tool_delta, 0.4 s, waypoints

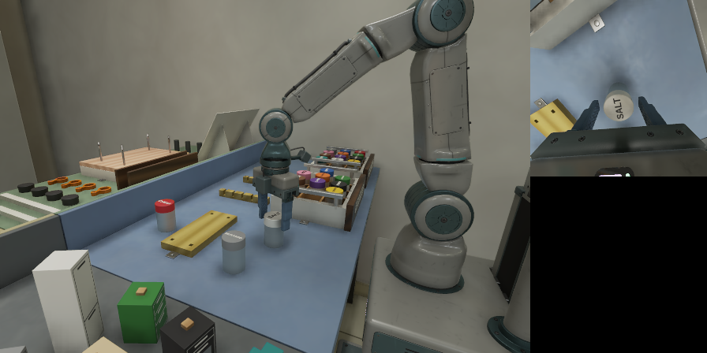R 25 296 603, 0 100 0, 64 0 -77, 71. Base. Camera 363, 0 30 95, 100 -2 0

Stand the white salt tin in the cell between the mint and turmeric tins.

R500500500500500500460 B500500500
